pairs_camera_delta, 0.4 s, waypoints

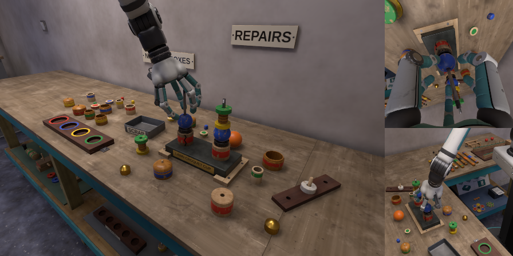R -26 -57 628, 38 86 33, 90 -25 -36, 68, tips 0 -42 146, 40 -13 147, 25 35 146, -25 34 147, -40 -13 147. Base. Camera 387, -1 -89 -45

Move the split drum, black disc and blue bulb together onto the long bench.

position x=-1 y=+45 z=+25 rotation rx=-2.2 ry=+5.4 rz=-10.7 grip=+1 thumb thumb_x=+0 thumb_y=+0 thumb_z=+0 index index_x=+1 index_y=+0 index_z=+0 middle middle_x=+0 middle_y=+0 middle_z=+0 ring ring_x=+0 ring_y=+0 ring_z=+0 little little_x=+0 little_y=+0 little_z=+0 | base forward=-1 left=+0 turn_left=+0.0
